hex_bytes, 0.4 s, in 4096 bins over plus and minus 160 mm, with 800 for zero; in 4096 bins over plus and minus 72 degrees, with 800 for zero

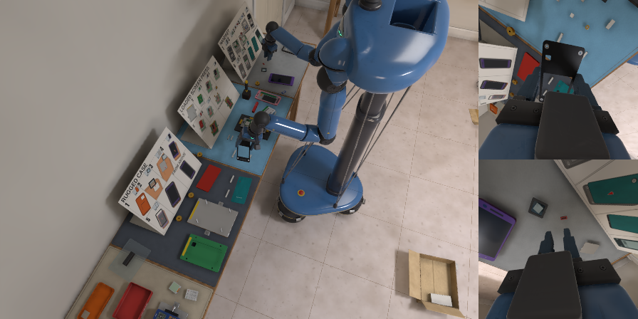R 121 1449 1639, -8 99 8, -56 -11 82, 23. L -29 1375 925, -36 93 1, 93 36 -3, 67. Base. Camera 1518, -3 85 52, 100 4 0

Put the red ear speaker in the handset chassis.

82B8E499189A7DE83CC18800800800800800800617800800800
